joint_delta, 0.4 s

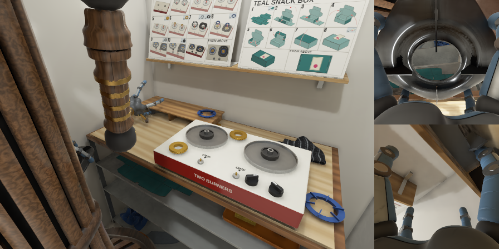R joints -53 8 25 72 -111 -48 19, 777 -62 932, 95 -29 11, 30 96 -1, 195, tips 0 -110 179, 109 1 179, 0 110 178, -110 0 179. L joints -5 -49 -6 138 0 -81 -71, 220 166 805, 14 -10 -98, -17 98 -13, 195, tips 0 126 167, 127 0 167, 0 -127 167, -127 0 167. Torso joints 475. Base. Camera -374 -473 1362, 88 11 -47, 12 -99 -1

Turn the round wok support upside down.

R493482497521515493493500t500500501i498500501m500500500r501500499 L500500500501500499500500t494459511i434499513m501564513r563499512 B500500500
